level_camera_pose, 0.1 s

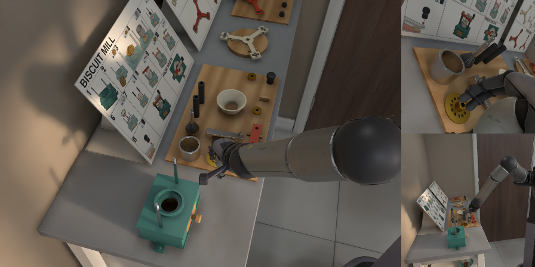R 36 816 534, -10 99 4, -23 -7 97, 40, tips 13 12 105, 19 65 106, 5 64 106, -8 34 55. Base. Camera 893, 0 79 61, 100 1 0
R509704384490599504477493597040t500500500i500500500m500500500r500500500 B500500500

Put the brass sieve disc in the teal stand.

R510707398496600506461493592034t500502500i501500500m500500499
